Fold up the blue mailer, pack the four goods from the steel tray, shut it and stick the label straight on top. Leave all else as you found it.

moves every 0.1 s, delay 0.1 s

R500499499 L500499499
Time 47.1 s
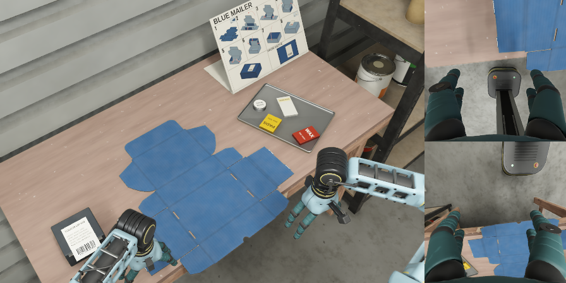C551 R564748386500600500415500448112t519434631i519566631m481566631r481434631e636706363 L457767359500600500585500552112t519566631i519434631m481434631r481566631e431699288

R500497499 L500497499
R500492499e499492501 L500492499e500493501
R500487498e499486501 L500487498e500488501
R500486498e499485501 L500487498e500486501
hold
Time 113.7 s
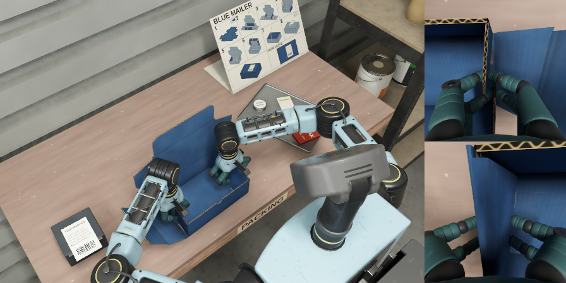C551 R514796452511599509425514436037t519473611i519527611m481527611r481473611e583728454 L467791412501600499422500438000t520494624i519481630m481492627r481506627e447737339

Ri500501501
R505507503m500501501
Rm500501501
hold
Ri500502502
Rt500502498i500500501m500500501r500503498
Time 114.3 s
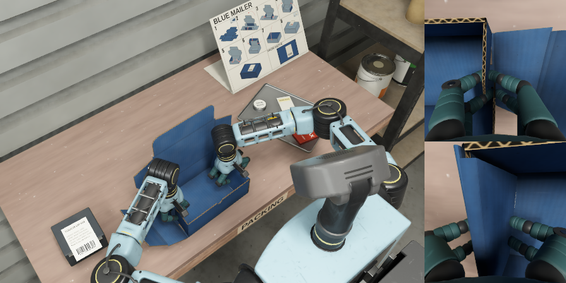C551 R514796452513599511425517436036t519473611i519526610m481526610r481473611e582728453 L467792412501600499422500438000t520494624i519481630m481492627r481506627e447737339

Ri500500501m500500501
Rt500503498i500500501m500500501
Rt500504499i500500501m500500501r500503499
Rt500505499r500504499
Rt500505500i500500501m500500501r500504500
Rt500505500r500505499
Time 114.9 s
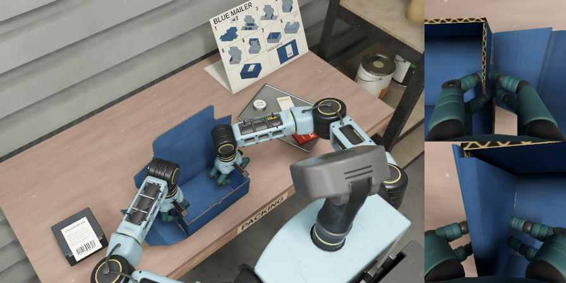C551 R514796452513599511425517436030t519479609i519525610m481526610r481478609e582728453 L467791412501600499422500438000t520494624i519481630m481492627r481506627e447737339

Rt500505501r500505500
Rt500505500r500505500
Rt500505500r500505500
Rt500505500r500505500
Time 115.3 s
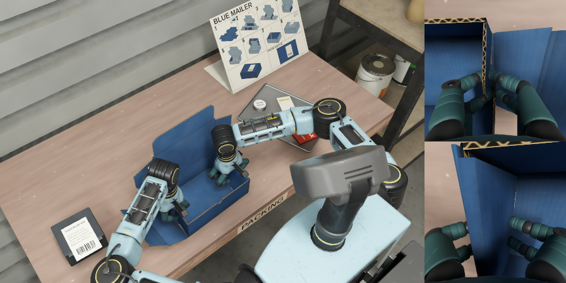C551 R514796452513599511425517436024t519485609i519525609m481526610r481483609e582728453 L467791412501600499422500438000t520494624i519481630m481492627r481506627e447737339

Rt500500499r500505500
Rt500501499i500499500m500499500r500501500
Rt500505496i500491496m500491496r500506495
Rt500510493i500485491m500484491r500512490
Rt500512491i500481488m500481488r500516487
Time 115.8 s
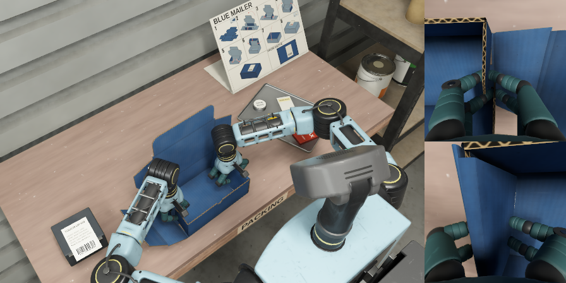C551 R514797452513599511425517436022t519486609i519525609m481525609r481486609e582728453 L467792412501600499422500438000t520494624i519481630m481492627r481506627e447737339

Rm500482490
Ri500483490r500514489
Rt500508494i500485492m500485492r500512491
Rt500508497i500489495m500489494r500511494
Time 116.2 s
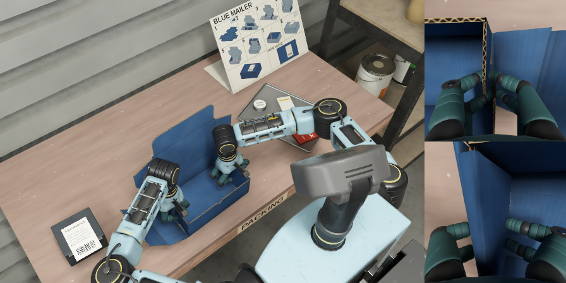C551 R515798453513598511425518436005t519494604i519515603m481515604r481494603e583728453 L467791412501600499422500438000t520494624i519481630m481492627r481506627e447737339

Ri500492497m500492496r500509496
hold
Rt500507496i500490494m500490494r500510494
Rt500507495i500488493m500489492r500511492
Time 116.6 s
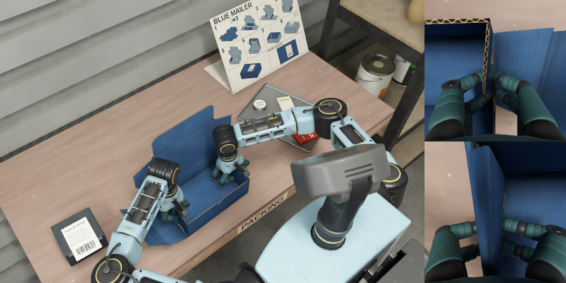C551 R515798453514598511425518436004t519495605i519514605m481515605r481495605e583728453 L467791412501600499422500438000t520494624i519481630m481492627r481506627e447737339

Ri500488492m500488492
Rt500508494
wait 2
R500502498t500505496i500492495m500492495r500508495
R500503498t500504498i500495498m500495498r500505498
R501506499t500502499i500497499m500497499r500503499
R501508499i500498500m500499500r500502500
R502511499t500501499i500499500r500501500
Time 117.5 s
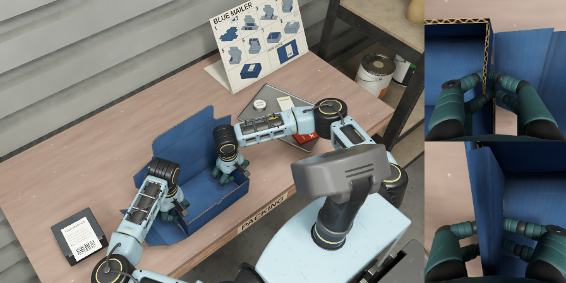C551 R515798453513598511425517436004t519494606i519515605m481515606r481494605e583728453 L467791412501600499422500438000t520494624i519481630m481492627r481506627e447737339

R502513500t500501500i500500501m500499500r500501501
R502515500r500501500
R503516500t500501501m500501501
R503514501
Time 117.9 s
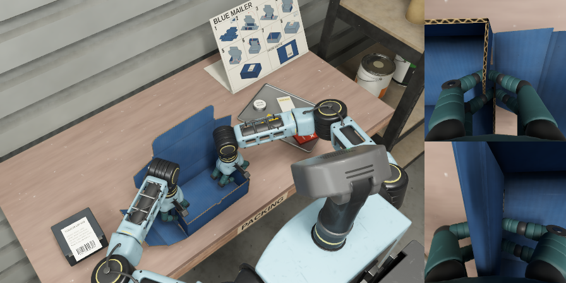C551 R515800453513599511425517436005t519493605i519515605m481515604r481493605e583729453 L467791412501600499422500437000t520494624i519481630m481492627r481506627e447737339

R503513501t500501501i500501501r500501500
hold
Rr500501501
hold
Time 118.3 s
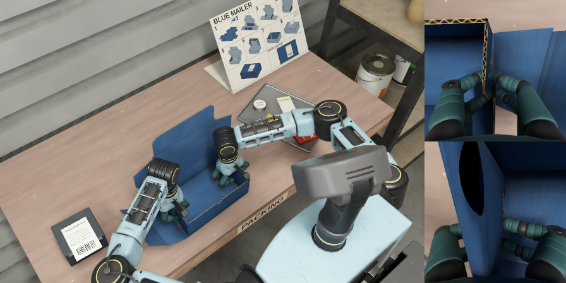C551 R515800453513598512425517436006t519493606i519515605m481516605r481493605e582729453 L467791412501600499422500437000t520494624i519481630m481492627r481506627e447737339

Rm500501501
hold
Ri500500501r500501500
hold
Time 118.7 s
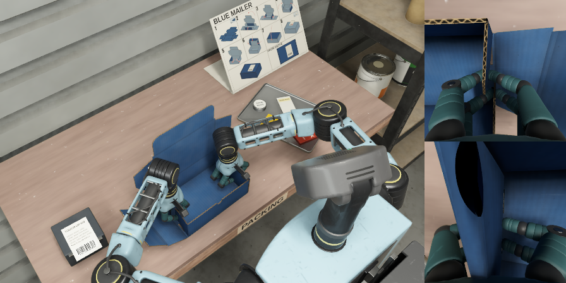C551 R515800453513598512425518436006t519493606i519516605m481516605r481493606e582730453 L467791412501600499422500437000t520494624i519481630m481492627r481506627e447737339

Rt500502499i500497500m500497499r500504498 Lt500506501i500489501m500480504r500521504
R503510500500500499500t500504497i500494497m500493496r500507495 Lt499534507i500495500m500483503r500519504
R503509500i500494497 Lt499532506i500504497m500493500r500508501
R502507500501500498500t500506497i500493496m500493496r500508495 Li500508497m500502498r500499498
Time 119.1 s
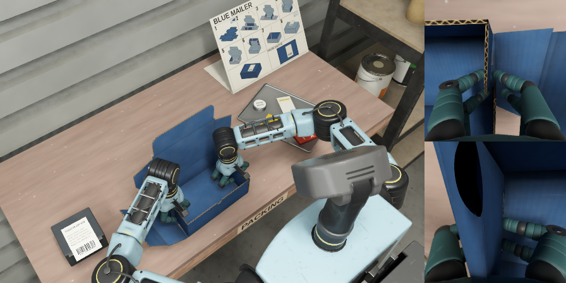C551 R515800453514598512425518436005t519494606i519515605m481515605r481494605e582730453 L467791412501600499422500437024t519518630i519477630m481479630r481520630e447737339

R502505500502500498500i500493497m500493497 L500498501t500507499i500508497m500506497r500494497
R502504499502500497500 L501497500500499500500t500513492i500486488m500485488r500515488
R501503499 L501493500501498501500t500503483i500488485m500488485r500512485
R501502499501500498500 L501488500t500500484i500490486m500490486r500510486
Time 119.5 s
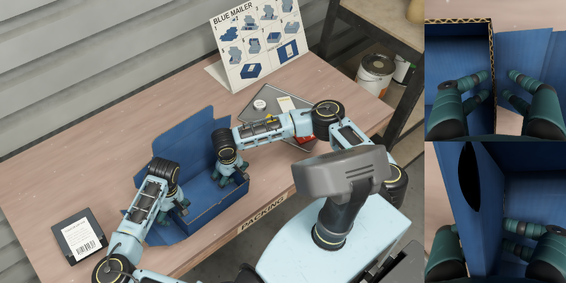C551 R515800453516598514425521437004t519494606i519515605m481515606r481494606e581729453 L467791412501600499423500437036t519530626i519478623m481478624r481522624e447737339

L499476497502498500500t500498493i500493498m500494497r500506497
L494462492503497498500t500497498i500505496m500505496r500495496
L485455481506496495500t500500499i500501499m500501499r500500499
L475458470509494491500t500495497i500509495m500508496r500492496
